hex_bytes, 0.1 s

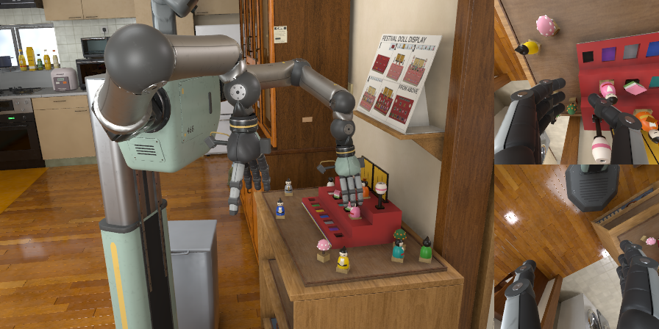R -15 357 901, 0 100 0, 36 0 93, 126, tips 0 -75 145, 23 74 147, 0 74 147, -23 74 147. L 316 546 1306, 13 99 -10, 8 9 99, 35, tips 0 27 145, 23 -26 147, 0 -26 146, -23 -26 147. Base. Camera 727, -1 30 95, 100 4 0

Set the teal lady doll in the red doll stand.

80080080080080080000080080080080080080080080080080080080073D71B8A07E28447A3B5C800800800800800800800800800800800800800800800
